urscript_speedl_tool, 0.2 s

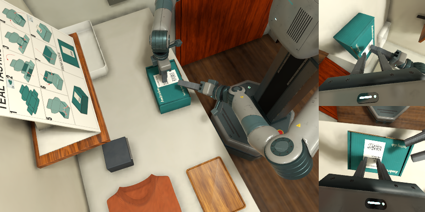R -51 986 665, -1 100 0, 31 0 -95, 36. L 46 946 592, -78 38 50, -54 -81 -23, 43. Base. Camera 1887, -6 89 45, 100 7 0

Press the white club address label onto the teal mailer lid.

speedl(in_tool([0.013, -0.002, 0.050, 0.00, 0.00, 0.00]), a=5) # right
rq_move(183) # right
speedl(in_tool([0.133, 0.160, -0.106, 0.54, 0.47, -1.14]), a=5) # left
rq_move(135) # left
set_base([0.000, 0.000, 0.00])
